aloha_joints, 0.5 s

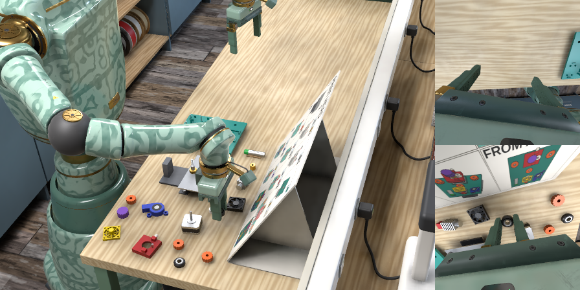R joints 84 39 -93 74 111 -92 63, 557 -278 45, 0 0 -100, 0 -100 0, 25. L joints 95 65 -92 113 121 -105 65, 432 316 151, 1 0 -100, -29 -96 0, 110. Torso joints 357. Base. Camera 973 -1252 1055, -31 73 -61, 94 34 -6
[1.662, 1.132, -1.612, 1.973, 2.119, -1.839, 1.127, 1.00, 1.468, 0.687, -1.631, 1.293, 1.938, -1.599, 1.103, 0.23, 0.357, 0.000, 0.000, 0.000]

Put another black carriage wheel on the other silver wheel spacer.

[1.662, 1.132, -1.612, 1.973, 2.119, -1.839, 1.126, 1.00, 1.577, 0.575, -1.709, 1.536, 1.988, -1.647, 1.473, 0.19, 0.357, 0.000, 0.000, 0.000]
